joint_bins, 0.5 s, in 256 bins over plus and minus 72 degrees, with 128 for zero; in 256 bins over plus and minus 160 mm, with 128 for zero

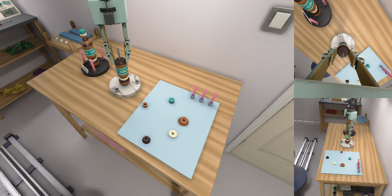R joints -10 36 104 0 40 152, 772 127 192, 0 0 -100, 61 -79 0, 52. Torso joints 151. Camera 365 -294 567, 53 36 -76, 53 -85 -3

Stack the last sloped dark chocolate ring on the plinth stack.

128 128 128 128 128 128 104 128
